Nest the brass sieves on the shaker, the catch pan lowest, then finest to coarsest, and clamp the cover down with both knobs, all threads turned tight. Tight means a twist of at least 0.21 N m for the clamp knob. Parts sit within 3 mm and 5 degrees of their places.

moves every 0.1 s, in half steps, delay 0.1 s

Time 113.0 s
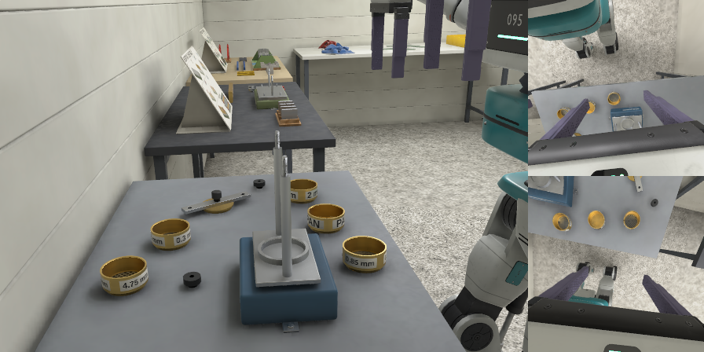C520 R566541532500600500489500599128e581486604 L573531452500600500511500401128e602482385

hold
B504500501
B514500505
B528500510
B541501514
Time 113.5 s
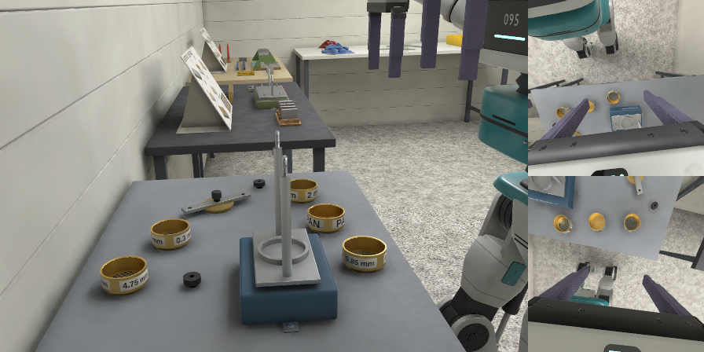C520 R564541531500600500488500599128e578486604 L571530451500600500512500401128e601482385

B551501517
B557501519
B559501520
B557501519
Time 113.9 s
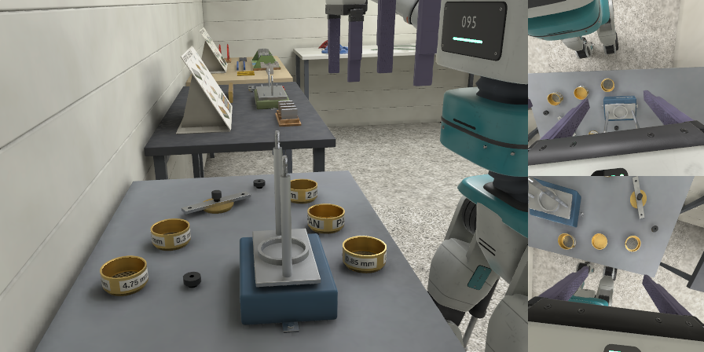C520 R537541522500600500482500598128e551486597 L549530443500600500518500402128e585482379

B552501518
B544500515
B533500511
B520500507
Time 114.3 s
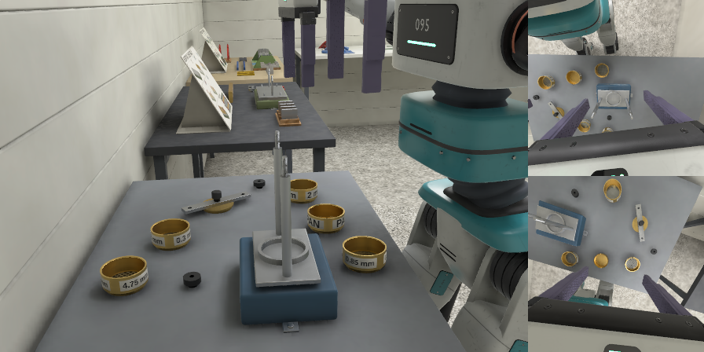C520 R514542513500600500477500597128e523486588 L530531434500600500523500403128e569482372

B508500503
hold
hold
hold
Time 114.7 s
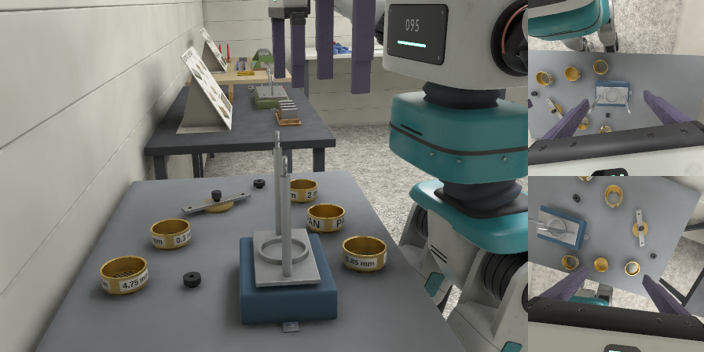C520 R511541511500600500476500597128e516486585 L528530433500600500524500403128e565482371

hold
hold
hold
R500500500500546500500
R500500500500592500500 L500504500
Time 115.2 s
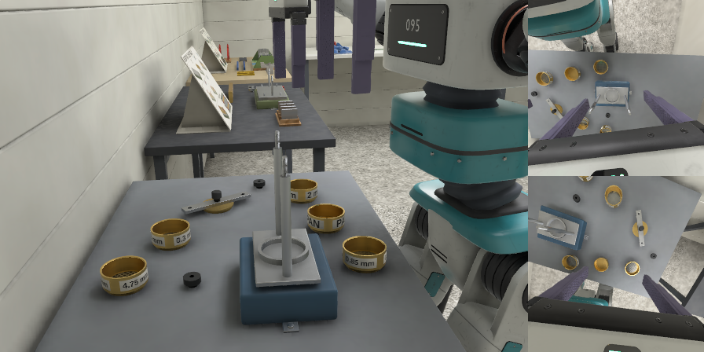C520 R511541511500600500476500597128e516486585 L528531433500600500524500403128e565482371

R500500500500606500500e516476503 L507520504
R498504499500602500500 L513540511
R487516500500568500500 L509558529
R473534497498530499500 L504572550500498500500
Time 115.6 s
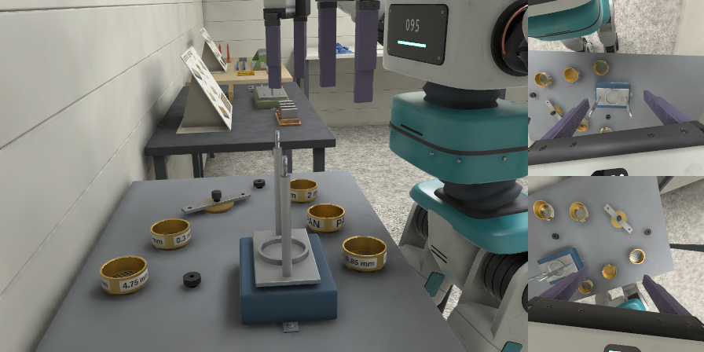C520 R511542511500600500549500587128e519482586 L529535434500600500524500403128e565483370

R455552491497524497500 L499578563
R441562480495532496500 L500578568500498500474
R438566472495536496500e474520476 L498578567502496501500e446510545
R436566470497536497474e474518472 L497576569502496501500e446510551
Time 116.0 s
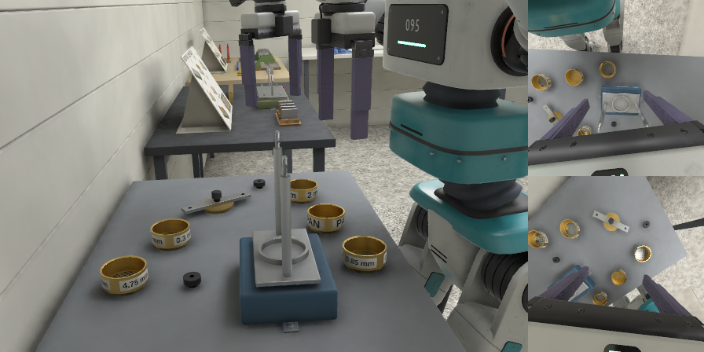C520 R503550510502600499567500574128e515486584 L529550445500600499525499403128e554486377

R433566468496536499500e472524469 L495574570
R431566468494536498500e473526467 L492574571502498501500
R430566465494536500500 L494572574502496501500
R428566463494538500500 L495570576502496501500
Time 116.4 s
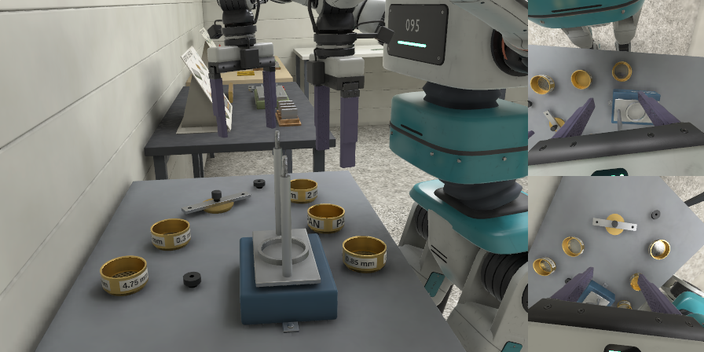C520 R489565503504600495585499553105e509491576 L529567461500600499527499404102e542490390

R426564462494538500500 L494566580
R426562462494536500500 L495562583502498501500
R428556464493536502500 L497560583502496501500
R429550467493538502500 L499558582501496503500e476530589
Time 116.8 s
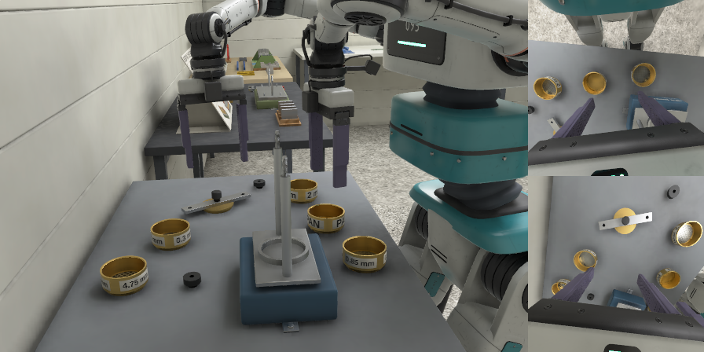C520 R471582494504599490597499523102e502499566 L528584480501600499529499404102e531497408

R428544469493538502500 L503564571
R428540471493536502500 L506570555502498501500
R431546466494534504500 L505560529
R441556463494528504500 L501542509
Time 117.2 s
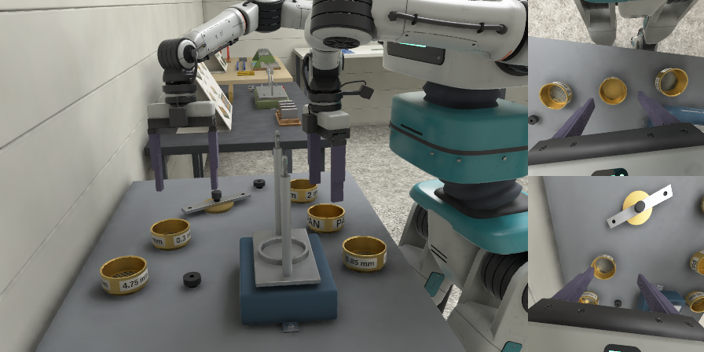C520 R455592488500599485600499494102e499507556 L529599496501600499531499405102e527506426

R465554473497516503500 L500522500
R488544485
R498524493
R499506497
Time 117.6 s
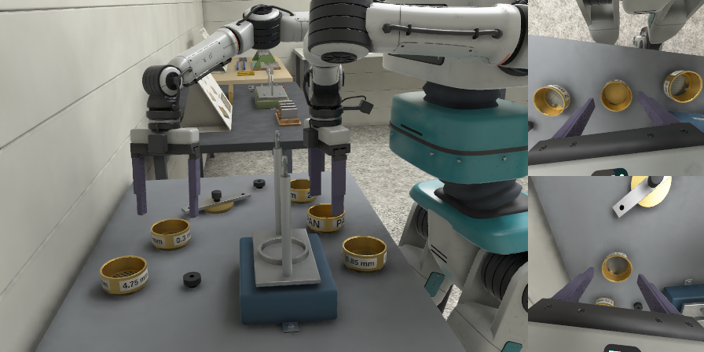C520 R447602482497599483598499480102e497516547 L529605497500600500532500405102e526510427

hold
hold
L500514500
L501528498
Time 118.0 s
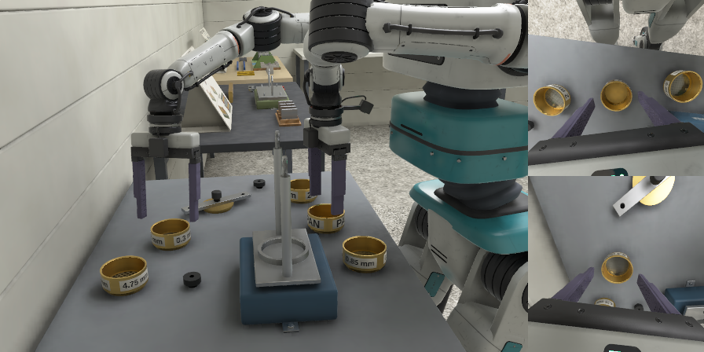C520 R447604482496599483598500480102e497516547 L529605497500600500532500405102e526509427

L501534498
L500534500
L500530500e499510508
L502524501
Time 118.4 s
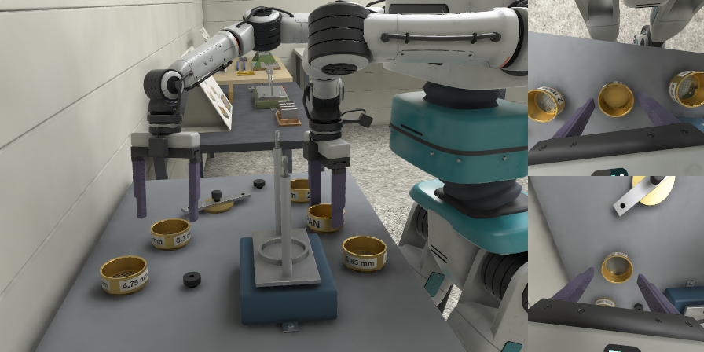C520 R447604482496598483598500480102e497516547 L529613497500600500532500405102e526514428

L500512500
hold
hold
L500500500
L500500500500500500460
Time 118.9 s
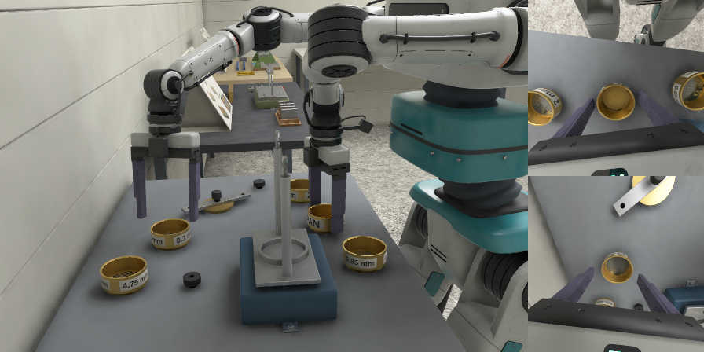C520 R447604482496598483598500480102e497516547 L529615497500600500532500405102e526515429

L500500500500500500460
L500500500500500500460
hold
L500500500500500500460
L500500500500500500490
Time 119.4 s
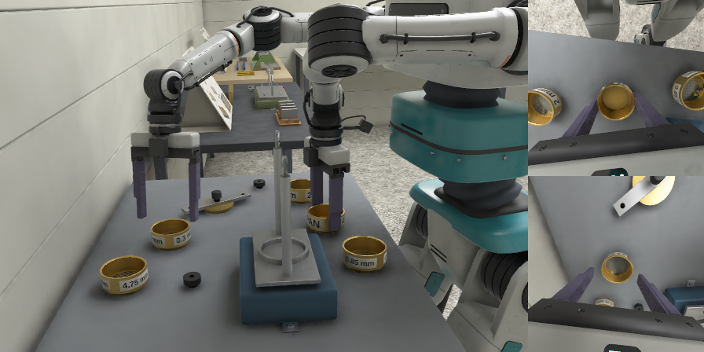C520 R447604482496598483598500480102e497516547 L529615497500600500532500405079e526515429

L500500500500500500490
L500500500500500500490
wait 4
L500478500
L498454499
L496428499
L499408497
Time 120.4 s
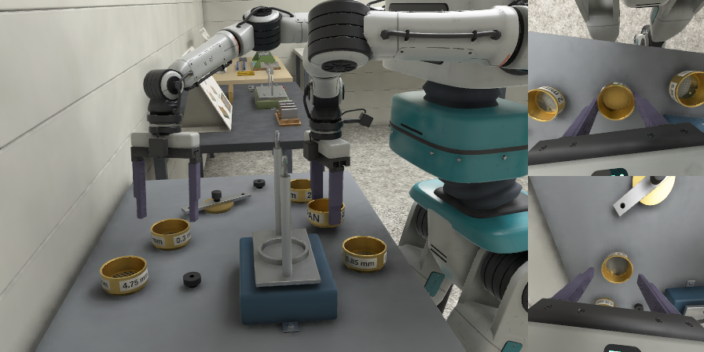C520 R447604482496598483598500480102e497516547 L529610497500600500532500405079e526512428

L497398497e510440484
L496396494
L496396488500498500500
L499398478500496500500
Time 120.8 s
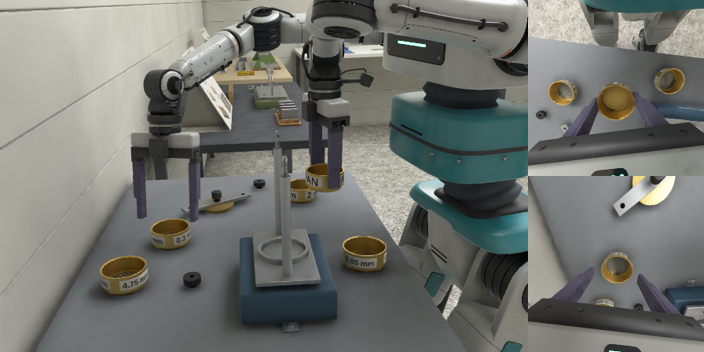C520 R447604482496598483598500480102e497516547 L528588496500600500532500405079e528500424

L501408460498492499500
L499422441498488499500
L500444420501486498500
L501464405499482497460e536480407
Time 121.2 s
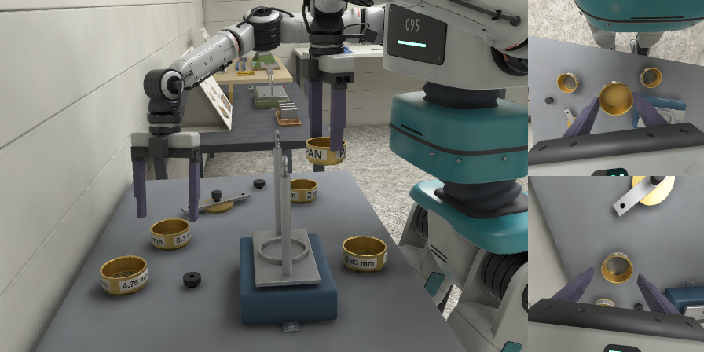C520 R447604482496598483598500480102e497516547 L528569489500600500536500407078e532490413

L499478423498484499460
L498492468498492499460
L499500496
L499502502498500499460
